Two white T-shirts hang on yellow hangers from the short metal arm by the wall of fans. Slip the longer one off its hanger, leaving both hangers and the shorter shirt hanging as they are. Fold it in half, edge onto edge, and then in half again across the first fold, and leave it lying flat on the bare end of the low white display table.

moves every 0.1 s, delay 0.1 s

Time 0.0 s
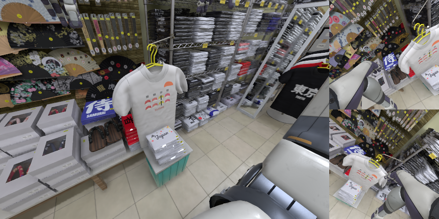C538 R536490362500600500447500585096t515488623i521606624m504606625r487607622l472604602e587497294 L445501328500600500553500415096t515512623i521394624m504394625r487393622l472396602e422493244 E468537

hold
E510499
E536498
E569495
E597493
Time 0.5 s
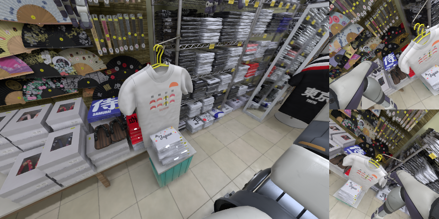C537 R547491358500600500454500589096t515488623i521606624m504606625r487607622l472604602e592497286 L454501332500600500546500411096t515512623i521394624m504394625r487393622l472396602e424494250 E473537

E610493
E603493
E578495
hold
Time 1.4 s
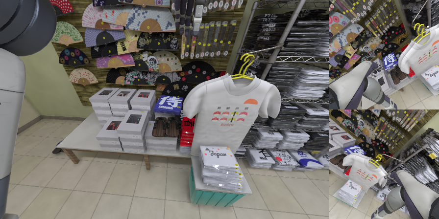C535 R611492312500600500508500600096t515488623i521606624m504606625r487607622l472604602e611498228 L518502339500600500492500400096t515512623i521394624m504394625r487393622l472396602e449495284 E505534

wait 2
L501501500499500499500
L504502499498500496500
L507503498497500493500
L509504496495500491500e494501502
L511505495493501488500e493501502
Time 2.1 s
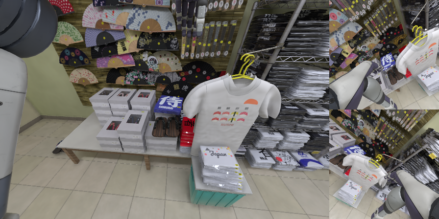C535 R611492312500600500508500600096t515488623i521606624m504606625r487607622l472604602e611498228 L520503338507600497492497400096t515512623i521394624m504394625r487393622l472396602e449495285 E505534

L514504493491500485500e491502503
L517504491488499482500e489504505
L519502488486499479500e488504506
L519500486483498477500e486505506
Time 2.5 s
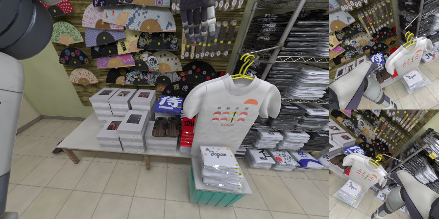C535 R611492312500600500508500600096t515488623i521606624m504606625r487607622l472604602e611498227 L528505334532593481490483402096t515512623i521394624m504394625r487393622l472396602e444497287 E505534

L519495484480497475500e485506506
L519491482476495473500e483507507
L518486481472494472500e482508508
L516481482468493471500e481509508
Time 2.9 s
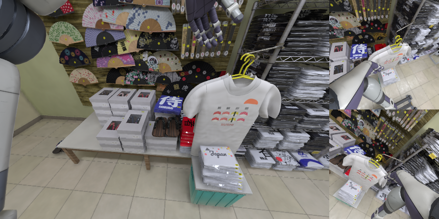C535 R611491312500600500508500600096t515488623i521606624m504606625r487607622l472604602e611498228 L537500326563565458485458411096t515512623i521394624m504394625r487393622l472396602e438499290 E505534

L512474483464492471500e480510508
L507469486460492471500e479511508
L502464490456491472500e477511507
L496461497451491472500e477513507
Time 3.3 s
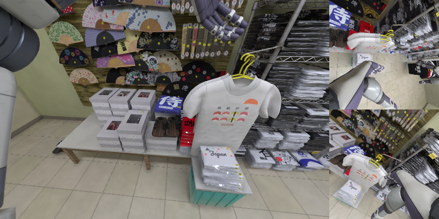C535 R611492312500600500508500600096t515488623i521606624m504606625r487607622l472604602e611498228 L542486319585507447470425441096t515512623i521394624m504394625r487393622l472396602e429503293 E505534

L489458505447491474500e476514507
L482459513444492475500e476515506
L477462521441494476500e475515505
L472469529439496477500e476516504
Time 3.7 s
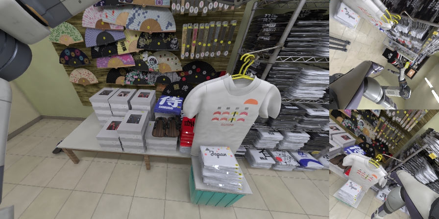C535 R611492312500600500508500600096t515488623i521606624m504606625r487607622l472604602e611498227 L537469323583451471447415492096t515512623i521394624m504394625r487393622l472396602e422507294 E505534

L468476537437497479500e476517504
L457484551431497477500e472524505
L444496566426497473500e467533507
L434514575423498471500
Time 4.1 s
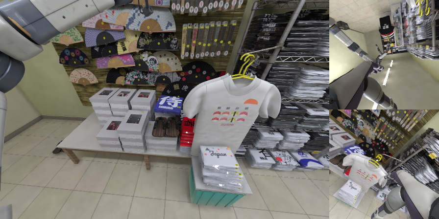C535 R611491312500600500508500600096t515488623i521606624m504606625r487607622l472604602e611498228 L521459343561429535424460551096t515512623i521394624m504394625r487393622l472396602e412514296 E505534

L431532574422500470500
L434548564424502470500
L440560551426502470500
L445569538428502470500
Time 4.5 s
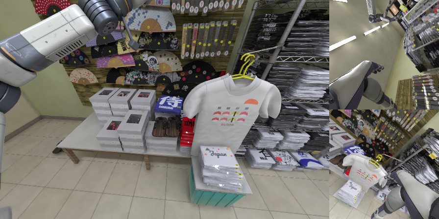C535 R611491312500600500508500600096t515488623i521606624m504606625r487607622l472604602e611498227 L493475373541481589427552544096t515512623i521394624m504394625r487393622l472396602e398529297 E505534

L450574525432502471500e471538491
L456575513436501472500
L461573501439500474500
L460570493444498478500e475526481
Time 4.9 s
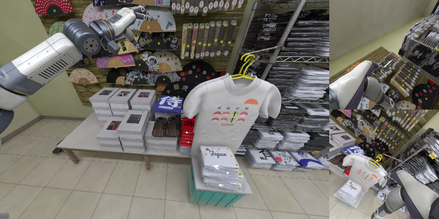C535 R611492312500600500508500600096t515488623i521606624m504606625r487607622l472604602e611498227 L474507381549545575459588474096t515512623i521394624m504394625r487393622l472396602e386544293 E505534

L456566489450495482500e476524479
L455561485456493486500e476521475
L460554480461493488500e478517474
L465547477464494490500e482516477
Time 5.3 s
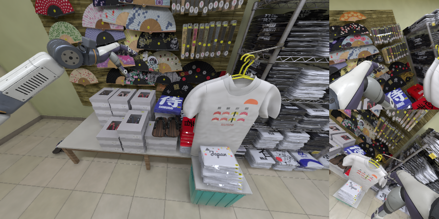C535 R611491312500600500508500600096t515488623i521606624m504606625r487607622l472604602e611498228 L456537373562571535485554417096t515512623i521394624m504394625r487393622l472396602e374555281 E505534

L470540475468495491500e485513479
L475534475472495493500e487510480
L479528477476495495500
L484521480481496496500
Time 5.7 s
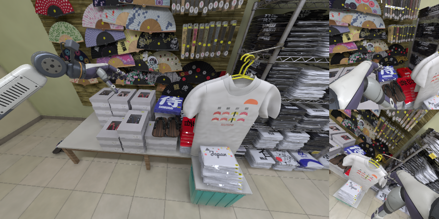C535 R611492312500600500508500600096t515488623i521606624m504606625r487607622l472604602e611498227 L445552362568572510496518402096t515512623i521394624m504394625r487393622l472396602e368560273 E505534

L488516483485497497500
L491512487489498498500
L494507492493499499500
L497504496496500500500
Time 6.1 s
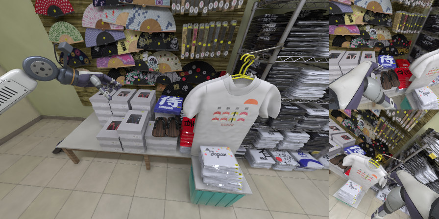C535 R611492312500600500508500600096t515488623i521606624m504606625r487607622l472604602e611498228 L442556356571571501500502400096t515512623i521394624m504394625r487393622l472396602e366560269 E505534

hold
hold
hold
B500497500
B500490500
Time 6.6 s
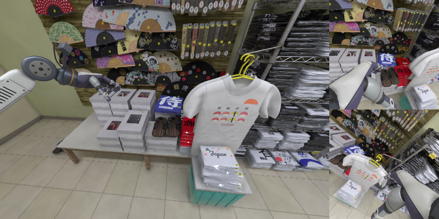C535 R611492312500600500508500600096t515488623i521606624m504606625r487607622l472604602e611498228 L441557356571571500500500400096t515512623i521394624m504394625r487393622l472396602e366560269 E505534

B500480500
L503499500 B500469500
B500459499
B500451499
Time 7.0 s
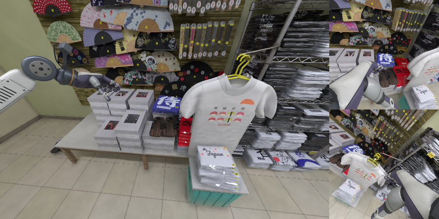C535 R611491312500600500508500600096t515488623i521606624m504606625r487607622l472604602e612498227 L441557356571571500500500400096t515512623i521394624m504394625r487393622l472396602e367560269 E505534

B500444499
B500440500
B500435500
B500433499
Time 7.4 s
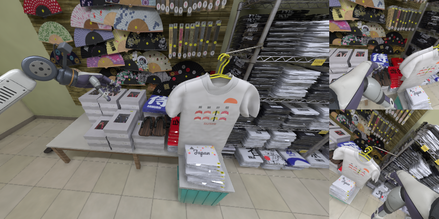C535 R611491312500600500508500600096t515488623i521606624m504606625r487607622l472604602e612498227 L441557356571571500500500400096t515512623i521394624m504394625r487393622l472396602e366560269 E505534

B500433499
B500434499
B501436500
B501439500
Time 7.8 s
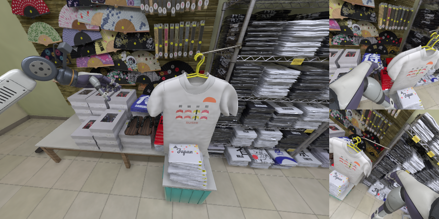C535 R611492312500600500508500600096t515488623i521606624m504606625r487607622l472604602e611498228 L441557356571571500500500400096t515512623i521394624m504394625r487393622l472396602e365560269 E505534

B500445499
B500452499
B500460500
B500469500
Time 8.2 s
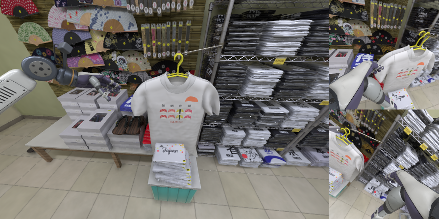C535 R611492312500600500508500600096t515488623i521606624m504606625r487607622l472604602e611498228 L441557356570571500500500400096t515512623i521394624m504394625r487393622l472396602e365560269 E505534

B500479500
B500489500
hold
hold
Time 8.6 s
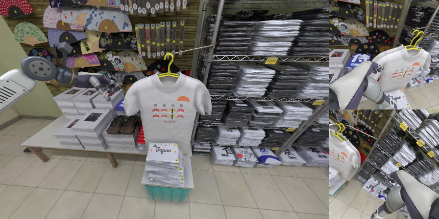C535 R611492312500600500508500600096t515488623i521606624m504606625r487607622l472604602e611498228 L441557356570571500500500400096t515512623i521394624m504394625r487393622l472396602e365560269 E505534

hold
hold
hold
hold
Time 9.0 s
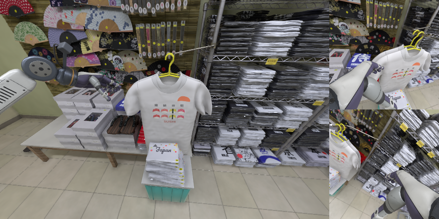C535 R611491312500600500508500600096t515488623i521606624m504606625r487607622l472604602e612498227 L441557356571571500500500400096t515512623i521394624m504394625r487393622l472396602e366560269 E505534

hold
hold
hold
R503499498501501501500
